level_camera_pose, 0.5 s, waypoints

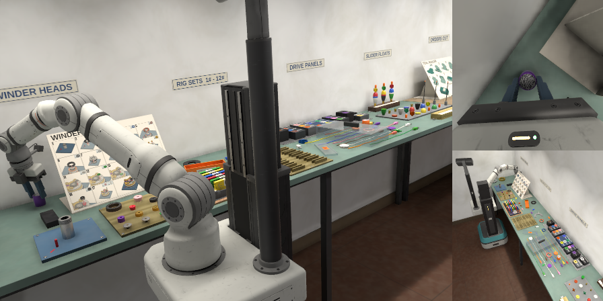R -727 468 1212, 5 97 22, 98 0 -22, 37. Base. Camera 509, -2 28 96, 100 8 0
R318617553505597522598500478037 B500500500

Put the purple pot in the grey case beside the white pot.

R319596544505597522598500478032
